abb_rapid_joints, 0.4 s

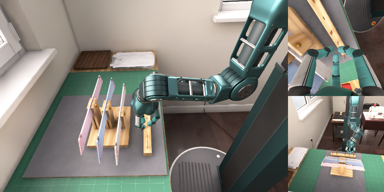R joints -20 -2 109 -39 -92 -113, 388 37 117, 1 -1 -100, -59 81 -1, 14, tips 0 -15 153, 13 8 153, -13 8 152. Torso joints 756. Base. Camera 327 457 649, 10 -73 -68, -99 -11 -4
MoveAbsJ [-20.0,-2.3,108.9,-38.9,-92.5,-113.1], vmax, fine, tool0;
g_MoveTo 13.6;
Set_thumb [0.0,-15.2,152.6];
Set_index [13.1,7.6,152.7];
Set_middle [-13.0,7.5,152.4];
Set_torso [755.6];
Set_base [0.0,0.0,0.0];

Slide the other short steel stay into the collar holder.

MoveAbsJ [-20.6,-3.2,99.6,-38.5,-85.2,-106.4], vmax, fine, tool0;
g_MoveTo 14.3;
Set_thumb [0.0,-15.3,152.6];
Set_index [13.9,7.7,152.8];
Set_middle [-13.7,8.0,152.4];
Set_base [-0.1,0.0,0.0];
